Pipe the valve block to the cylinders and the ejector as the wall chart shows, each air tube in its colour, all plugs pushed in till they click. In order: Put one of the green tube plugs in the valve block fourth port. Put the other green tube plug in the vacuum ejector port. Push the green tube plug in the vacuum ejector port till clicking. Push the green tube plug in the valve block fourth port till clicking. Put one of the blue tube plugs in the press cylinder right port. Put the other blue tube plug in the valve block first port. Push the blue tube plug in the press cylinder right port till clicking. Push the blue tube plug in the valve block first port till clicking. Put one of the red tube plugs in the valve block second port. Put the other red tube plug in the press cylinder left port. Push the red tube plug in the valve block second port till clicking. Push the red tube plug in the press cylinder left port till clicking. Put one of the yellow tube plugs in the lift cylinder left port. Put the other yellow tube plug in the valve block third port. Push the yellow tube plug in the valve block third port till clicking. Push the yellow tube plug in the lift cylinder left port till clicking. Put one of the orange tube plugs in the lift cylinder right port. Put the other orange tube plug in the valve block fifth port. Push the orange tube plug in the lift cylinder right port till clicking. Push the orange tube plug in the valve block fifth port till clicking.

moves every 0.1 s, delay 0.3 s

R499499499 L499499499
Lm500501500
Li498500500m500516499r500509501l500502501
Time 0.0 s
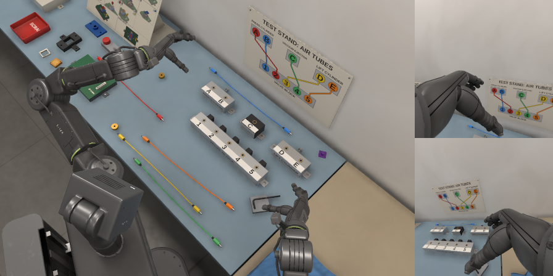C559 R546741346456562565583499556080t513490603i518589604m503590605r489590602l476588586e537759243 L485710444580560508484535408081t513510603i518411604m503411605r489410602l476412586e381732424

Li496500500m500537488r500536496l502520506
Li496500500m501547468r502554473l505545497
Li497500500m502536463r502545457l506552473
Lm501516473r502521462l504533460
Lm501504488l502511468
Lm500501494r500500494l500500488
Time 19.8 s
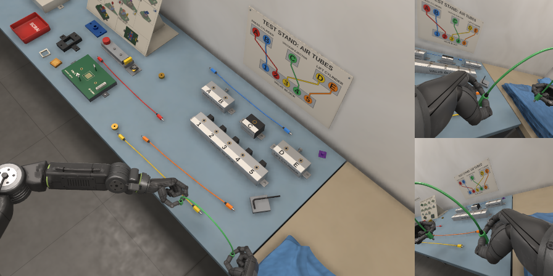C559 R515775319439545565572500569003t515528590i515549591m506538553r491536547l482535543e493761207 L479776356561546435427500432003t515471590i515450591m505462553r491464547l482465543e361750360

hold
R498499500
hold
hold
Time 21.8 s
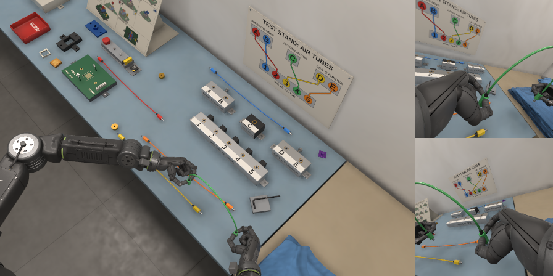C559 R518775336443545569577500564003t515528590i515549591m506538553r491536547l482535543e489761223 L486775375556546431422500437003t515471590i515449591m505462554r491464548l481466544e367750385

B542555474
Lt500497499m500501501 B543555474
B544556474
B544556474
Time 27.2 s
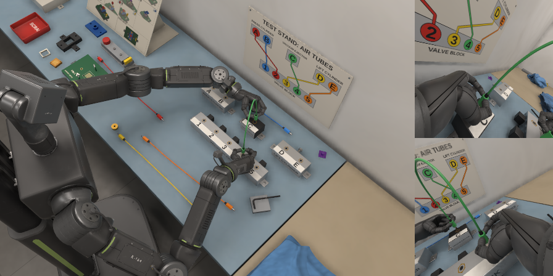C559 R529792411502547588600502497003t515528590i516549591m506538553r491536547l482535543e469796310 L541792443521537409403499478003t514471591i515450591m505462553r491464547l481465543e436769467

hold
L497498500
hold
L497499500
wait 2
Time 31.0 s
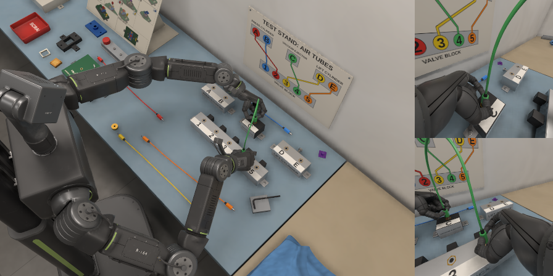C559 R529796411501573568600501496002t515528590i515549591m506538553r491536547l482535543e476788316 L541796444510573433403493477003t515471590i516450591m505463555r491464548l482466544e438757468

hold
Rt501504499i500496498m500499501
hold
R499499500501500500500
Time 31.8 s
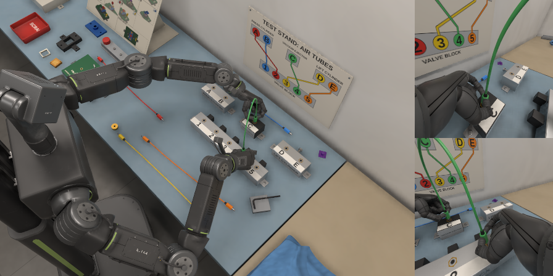C559 R529794411501573569600501496002t514528590i515549591m506537554r491536548l481535544e476788316 L541796444510573433403493477003t515471590i516450591m505463555r491464548l482466544e438757468

R499500500507500503500
hold
hold
hold
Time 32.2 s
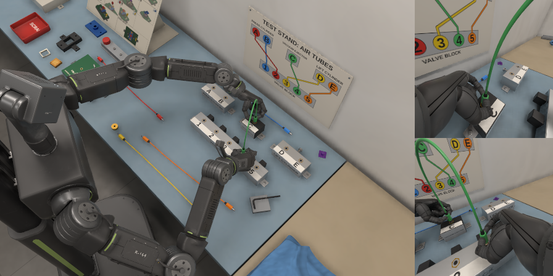C559 R529794411498565576600506497002t514528590i515549591m506537554r491536548l481535544e475789314 L541796444510573433403493477003t515471590i516450591m505463555r491464548l482466544e438757468

R499501500502500498500
R498502500503500497500
R498503500503500497500
R499504500
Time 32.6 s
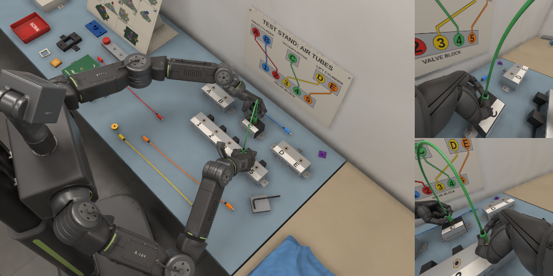C559 R529794411498564577600507497002t514528590i515549591m506537554r491536548l481535544e474790314 L541796444510573433403493477003t515471590i516450591m505463555r491464548l482466544e438757468

R499504500
R499504500
hold
R499502500
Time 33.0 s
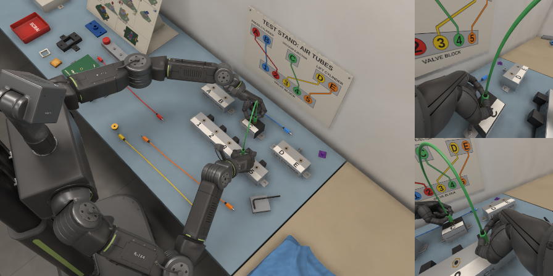C559 R529795411499561579600505497002t514528590i515549591m506537554r491536548l481535544e473791313 L541796444510573433403493477003t515471590i516450591m505463555r491464548l482466544e438757468

Rt500505498
Rt500506498i501495498
Rt500506497m500501499r500500499l501500499
Rt500507497i501494497
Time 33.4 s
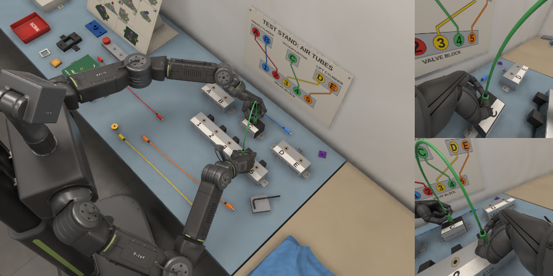C559 R529796411500561579600504497002t515528590i515549591m506537554r491536548l481535544e472792313 L541796444510573433403493477003t515471590i516449591m505463555r491464548l482466544e438757468

Rt500508496i501493496l500500499
R499500500496500500500t500509496i501492496m500500499
R499500500492499500500
R498500500488499500500
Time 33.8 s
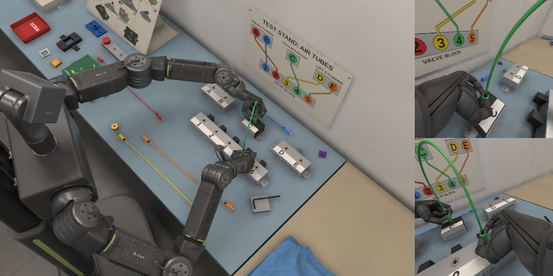C559 R529796411500561579600504497002t515528590i515549591m506538554r491536548l482535543e472792313 L541796444510573433403493477003t515471590i516449591m505463555r491464548l482466544e438757468

R498500500488499501500
R499500500491500501500
hold
hold
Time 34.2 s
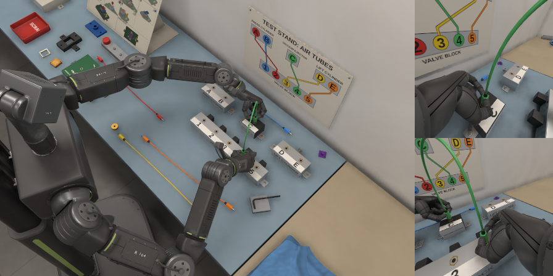C559 R529796411499568573600504498002t515528590i515549591m506538553r491536547l481535543e474790314 L541796444510573433403493477003t515471590i516450591m505463555r491464548l482466544e438757468

hold
hold
R499502500 L498501499
R498504500t501514493i503486492m500500501 L498503499t500494498i501506497
R498505499t502521487i504481486 L498504499t500490496i501510495
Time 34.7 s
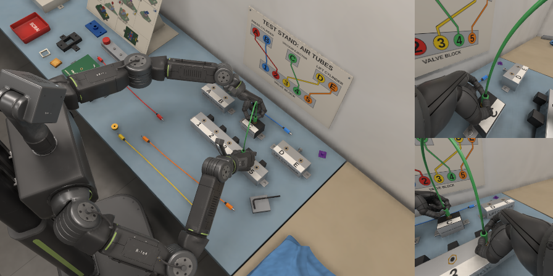C559 R529797411499572569600505497002t515528590i515549591m506538553r491536547l481535543e476788315 L541796444510573433403493477003t515471590i516450591m505463555r491464548l482466544e438757468

R499505499t502522486i505480485 L498504500t501487494i502512493m500499499r500500499
R498505499i505479484m500500499 L497504500t501485492i502514492l500499499
L497504499t501483490i503516490m500499498
R497503500 L497503498t502482489i502518488
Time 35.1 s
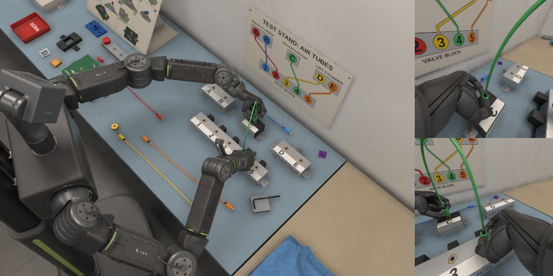C559 R529797411499572569600504497002t515529590i515550592m506538553r491536547l481535543e476788315 L541796444511573433403493477002t515471590i516450591m505463555r491464548l482466544e438757468

R497504501 L498503497t502480487i502519486
R498504500 Lt503479486i504520485
L498501498
hold
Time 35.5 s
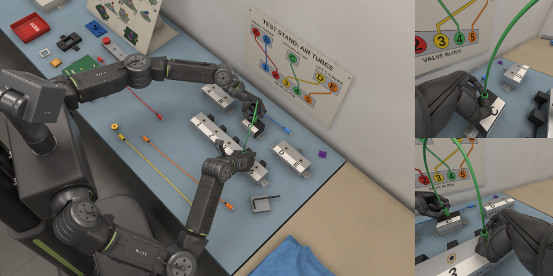C559 R529798411499572569600504497001t516530590i515550592m506538553r491536547l481535543e475789315 L541797444511573433403493477002t515470590i516449591m505462553r491464548l482465543e438757468

hold
R498503500t501519487 Lt503480487i504520486
R498501500t500510495i502489494 L498500499t501490495i502511495
R498499500500500500500t500499500i500499500 L498498500t500501500i500501500
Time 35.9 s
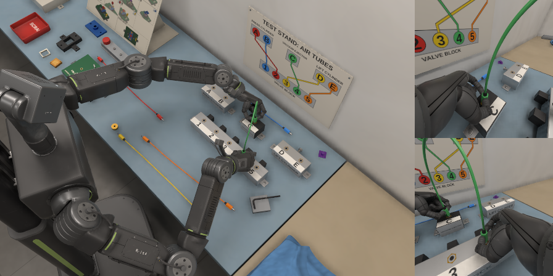C559 R529798411499572569600504497001t516530590i515550592m506538553r491536547l481535543e475789315 L541797444511573433403493477002t515470590i516449591m505462553r491464548l482465543e438758468

R498494500499500499500i500501500 L498493499500500498500i500499500
R498488499499500498500t500498500i499502500 L499488498500500496500t499502500i499498500
R498485499499501497500t500498500i500502500 L499485498501500495500t500502500i499497500
R498485498499501496500t500497500i499503500 L499486499501500494500t500503500i499497500
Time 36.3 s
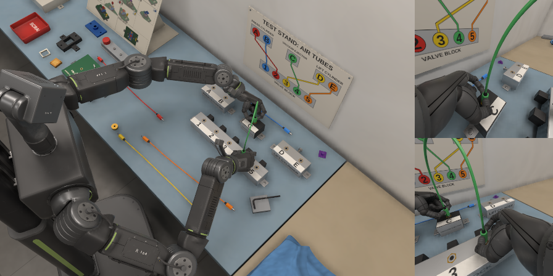C559 R528798411499572569600504497002t516529590i516550592m506538553r491536547l481535543e475789315 L541797444511573433403493477002t515470590i517449592m505462553r491464548l482465543e438758468

R499489499t500497500i500503499 L498490499t500503500m500500501r500500501l500500501
Rm500499502r500500501l500500501 L498495499t500503500m500501504l501502502
Rt499498500i500501500m500500505l501498502 Lm500502506r500502505l501503503
Rm500500506r500499505l501498504 Lm500501506r500501504l500501503
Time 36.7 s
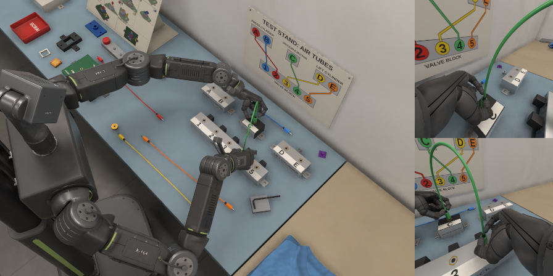C559 R528794411502573568600501497006t516526590i515553592m506538553r491536547l481535543e476787315 L541793444515573434403499477007t515473590i515446592m505462553r491464548l482465543e437756471

Rm500500505r500499503l500499503 Lm500500505r500501502l500500503
Rm500500504l500500502 Lm500500504r500500502l501501502
Rm500499504r500500502l500500501 L499500500l501501502
R499501500l501500501 Li499500500l500500501
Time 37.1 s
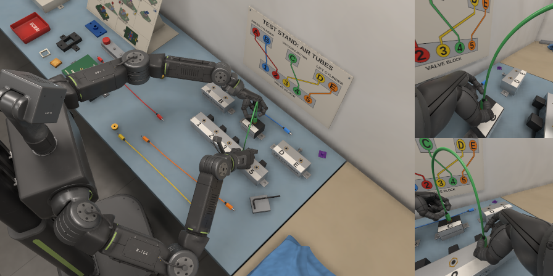C559 R529793411502573568600500497009t515524590i515555592m506537558r491535550l482533546e477787315 L541793443516573434403500477009t515475590i515445592m505464559r491466552l482467546e436756472

Rt499504501i500495500r500499504l501500503 L500501500t500495500i500505500r500500503l500499502
hold
Rt500504500i501495500 Li501505500
Ri500496500 Li501504500
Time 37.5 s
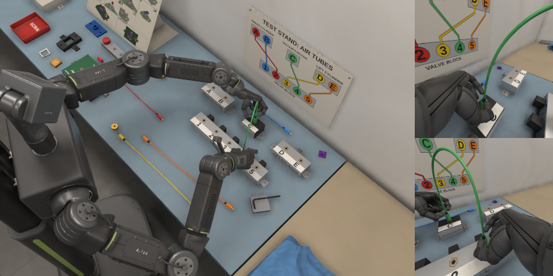C559 R529793411502573568600500496009t515524590i515555592m506536562r491534553l482533547e477787315 L541793444515573434403500477009t515476590i515445592m505464562r492466553l482468549e436756471

Ri500497500 Li500503500
Rt500501500 Lt500499500
Lt500501500i500502499
Rt500500499i500497498m500500499r500500499l500500499 Lt500499499i501503498m500500498r500500498l500500498
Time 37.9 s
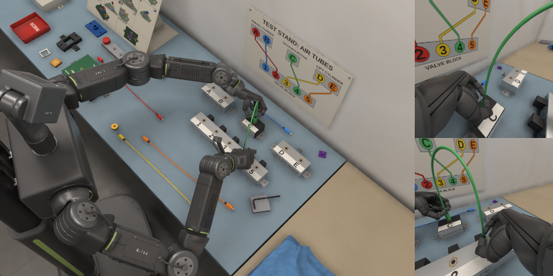C559 R529793411502573568600500496001t514529590i515549592m506536562r491534555l482533550e477787315 L541793444515573434403500477001t515471590i516451592m505464562r492466556l482467550e437757471

R499500499m500500498r500500498l500500498 L498500500
R499502500t500501499i500496498m500500497r500500497 L498502500i500503499m500500497r500500497
R499505500l500500498 L498504499l500500498
R500507500i500498500m500500498r500501498 L499507499m500500498r500500498
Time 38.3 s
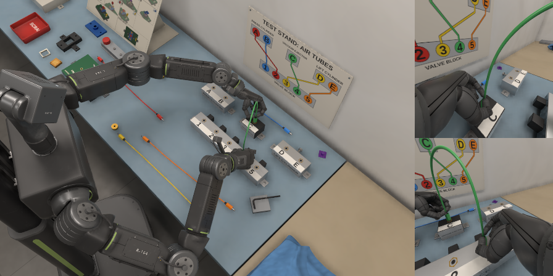C559 R529793411502573568600500497000t514529590i515547591m506536562r491534555l482533549e477787315 L541793444515573434403500477000t515471590i516454591m505464561r492466555l482467549e437757471

R500509501m500500498 L500509499r500500498
R501512501r500501499l501501499 L501511500
R502514501 L501513500t499498500m500500499
R502516502 L502514500
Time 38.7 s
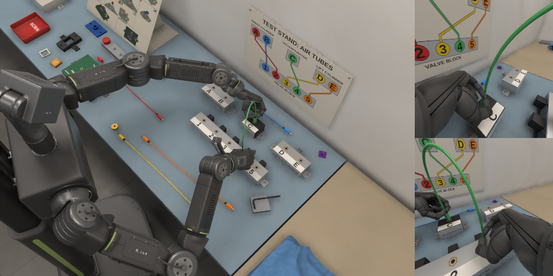C559 R528794411503573568600500497000t515529589i516546591m506536559r491534552l482533547e476787315 L541794444516573433403500477000t515471590i516454591m505464558r492466552l482467547e437757471

R502516502 L502514500
hold
hold
hold
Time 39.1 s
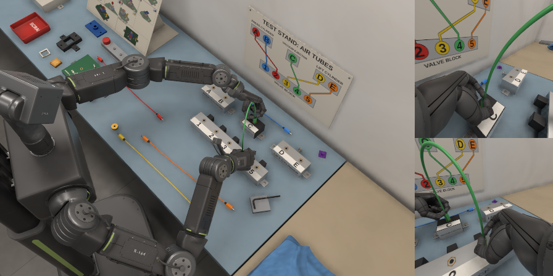C559 R529794410503573569600499497000t517528589i516545589m506536558r492535551l482534546e476788315 L541795443516573434403501477000t517472589i516455590m506464558r492466551l482467547e438758469

R499507501 L499506500
R499505501e498505501 L499504500
R499502500 L499501500
R499499500 L499498500
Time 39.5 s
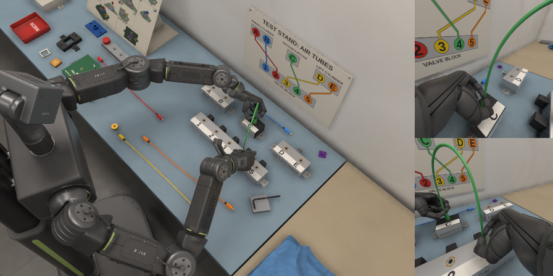C559 R529796411503573568600499497000t517528589i516545589m506536558r492535551l482534546e476788315 L542796443516573433403501477000t517471589i516454590m506464557r492466551l482467547e438759468

R499497500 L499496500
R499495499m500501500 L498494501l501499499
R498489493t498500500i499502501m500500501l500500501 L496488506t499500500i500498500m500500501r500500501l501500500
R497482486t499495501i499508500m500500502r500500502l500499502 L494482513t499504501i499492501m500500502r500500502l500500501
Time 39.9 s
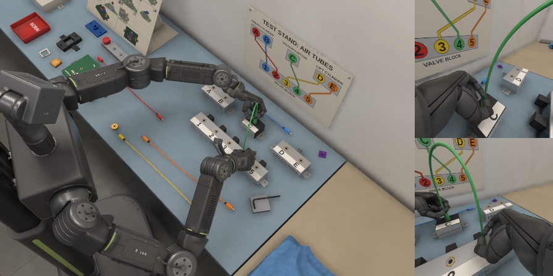C559 R529795411502573568600500497000t517528590i516545590m506536558r492535551l482534546e476788316 L542795444516573434403500477000t516472590i516455591m506464557r492466551l482467547e438759469

R496478481t499493501i498512500m499500505l500499503 L492477519t499507501i498487501m500501503r500500503l500501503
R496477478t500493501i499510500 L491476520t499507501m500501503e496488510
R496477478m500500502r500500502 L492476521t500505500m500499503r500500502e495486509
R496478479t500498500m500500501l500500501 L492478520t500502499l500500501
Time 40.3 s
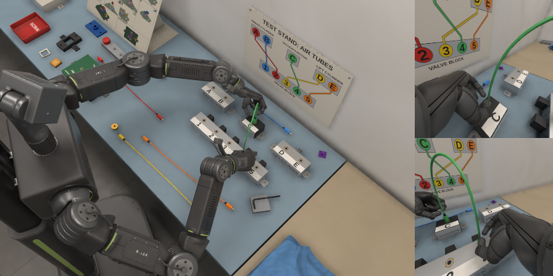C559 R529792408502573568600500496004t515526590i515550591m506536559r492535552l482533548e476787314 L541792446516573434403500477004t515473591i515450591m506464559r492466552l482467547e437757471

R497484484 L494484515r500500501
Rr500499501
hold
hold
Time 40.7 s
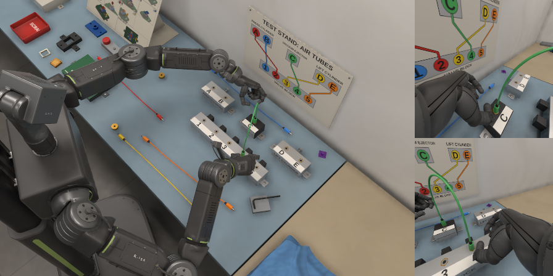C559 R528785401503573568600500496013t514521591i514558591m505536562r492535555l482533550e477784308 L539784453516573434403500477014t514479591i514442592m506463562r492466555l482467549e434753475

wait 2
R499498500 L498497500
R499491500e500493502 L498491500e502493497
R499482500e500484502 L498482500e502484497
R499473500e500476502 L498473500e502476497
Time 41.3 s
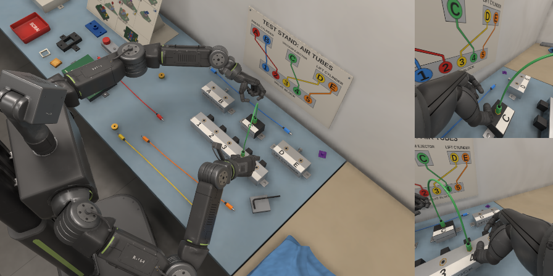C559 R528783400502573568600500497013t514521591i514558591m505536563r492534555l482533550e477783306 L539783454515573434403500477014t514479590i514442592m506463562r492466555l482467550e434752476

R498467500e501471502 L498466500e502471497
R498466500e502469502 L498465499e502470497
R499469500e501470501 L499469499e502471497
R499471500e501472501 L499471499e502473497
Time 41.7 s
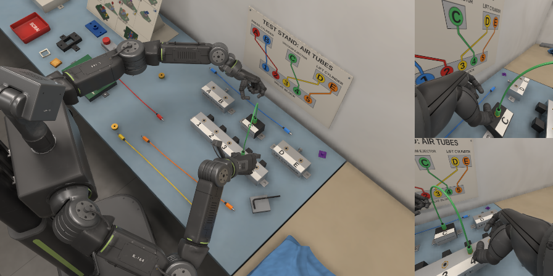C559 R528779400502573568600500496013t514521591i514558591m505536563r492534555l482533550e477778306 L539778454515573434403500477014t514479590i514442592m506463562r492466555l482467550e434747476

R499475500e500475501 L498475500e502475497
R499482500e498479500 L498481500e502480497
hold
hold
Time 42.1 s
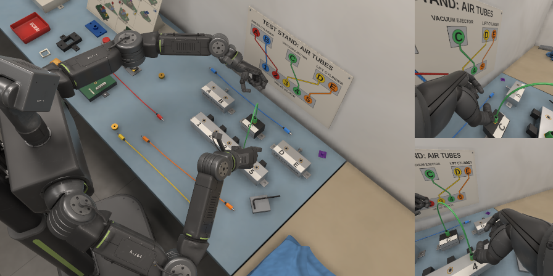C559 R528768400502573568600500497013t514521591i514558591m505536563r492534555l482533550e477769307 L539768454515573434403500477014t514479590i514442592m506463562r492466555l482467550e434737476

hold
hold
R506495496496499496500 L495497501506498498500
R513491492492497491500 L491494503512495496500
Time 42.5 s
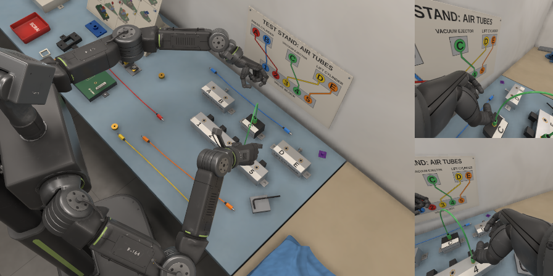C559 R528764400502573568600500497013t514521591i514558591m505536563r492534555l482533550e476763306 L539764454515573434403500477014t514479590i514442592m506463562r492466555l482467550e434732476

R521487487487496487500 L488493505518493494500
R525485485485495485500 L486492505520492493500
R527485484483495484500 L485492505522491493500
R527485484483495483500 L485492505522491493500
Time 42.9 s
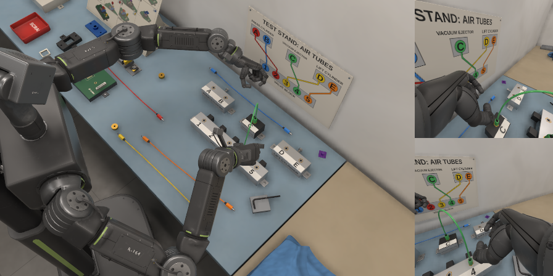C559 R530763399504575566600496498013t514521591i514558591m505536563r492534555l482533550e477762306 L538763455518576438403503475014t514479590i514442592m506463562r492466555l482467550e432731478

R527485484483495483500 L485493505522491493500
R527485484483495483500 L486493505522491493500e493476503
R527485484483495483500 L486493505522491493500
R527485484483495483500 L487493505523491493500
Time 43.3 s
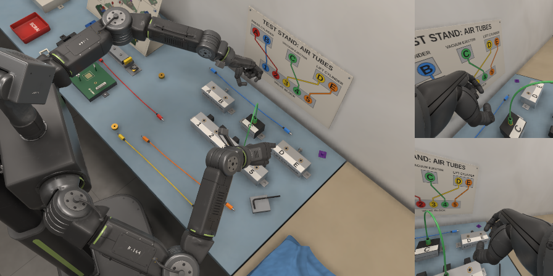C559 R539759394515584552598479506014t514521591i514558591m505536563r492534555l482533550e480756305 L534761458529587460407517468014t514479590i514442592m506463562r492466555l482467550e426720484

R527486484483495483500 L487493505523491493500
R527486484483495483500 L487492505522491493500
R525487485484495484500 L488493505521491493500
R522488487486495486500 L489494505519492494500
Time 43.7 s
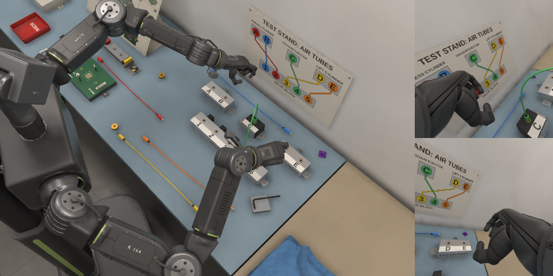C559 R549755388529589537592463517014t514521591i514558591m505536563r492534555l482533550e481751304 L530760460538591486412532465014t514479590i514442592m506463562r492466555l482467550e423714486

R514492491491497491500 L492496503513494495500
R507495495495498495500
L498499501503499499500
hold
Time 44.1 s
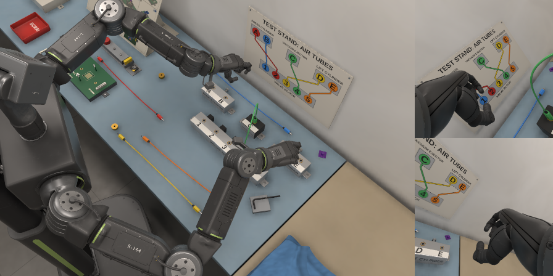C559 R558751383543588522583452530014t514521591i514558591m505536563r492534555l482533550e482747304 L527758463545588512418546466014t514479590i514442592m506463562r492466555l482467550e423713486

L499499500
hold
Re501496500
Re502482494
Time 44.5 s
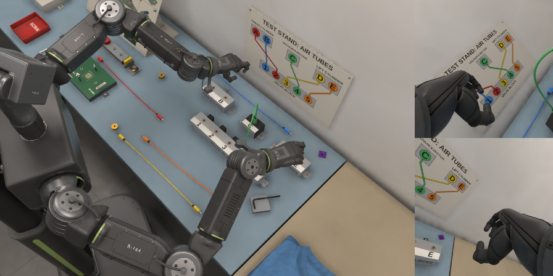C559 R560750381546587519580450533014t514521591i514558591m505536563r492534555l482533550e483746303 L526757463547586519420550467014t514479590i514442592m506463562r492466555l482467550e423713486

Re503470491
Re503465491
Re502462492
Re502462495
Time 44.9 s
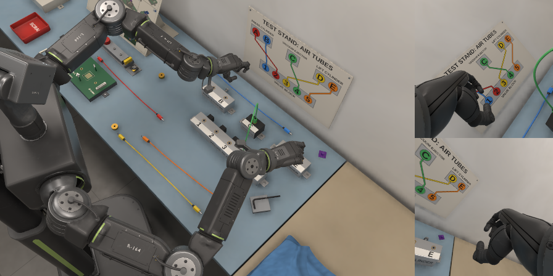C559 R560750381546587519580450533014t514521591i514558591m505536563r492534555l482533550e483744303 L526757463546586519420550467014t514479590i514442592m506463562r492466555l482467550e423713486

Re501461497 Le501500499
Re500462499 Le501501499
Re500461502
Re499461504
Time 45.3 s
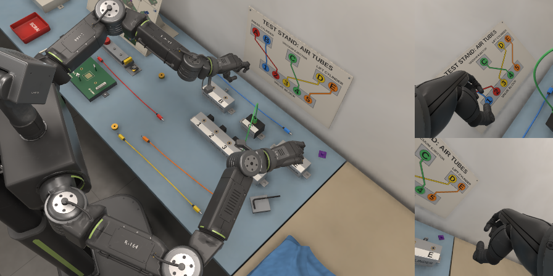C559 R560750382546586519580450533014t514521591i514558591m505536563r492534555l482533550e483733300 L526757463546587519420550467014t514479590i514442592m506463562r492466555l482467550e423713486

Re498460506
Re499468508
R499499499
hold
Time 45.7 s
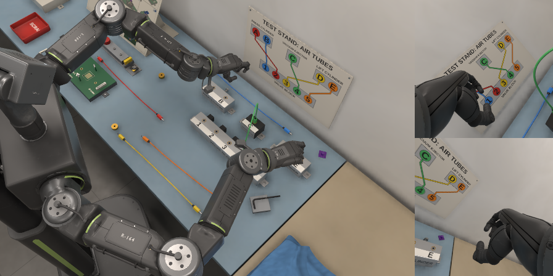C559 R560750382546586520580450533014t514521591i514558591m505536563r492534555l482533550e483720299 L526757463546587519420550467014t514479590i514442592m506463562r492466555l482467550e423713486

hold
hold
hold
hold
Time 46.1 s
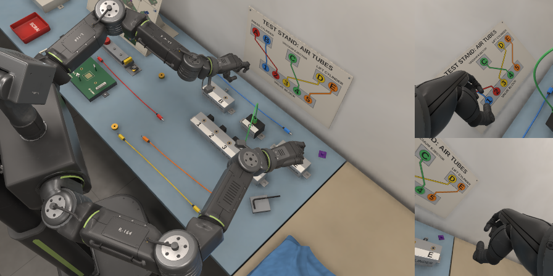C559 R560750381546587520580450533014t514521591i514558591m505536563r492534555l482533550e483712300 L526757463546587519420550467014t514479590i514442592m506463562r492466555l482467550e423713486

B502499507
B507497521
L499500501 B513495538
B518494552
B521493561
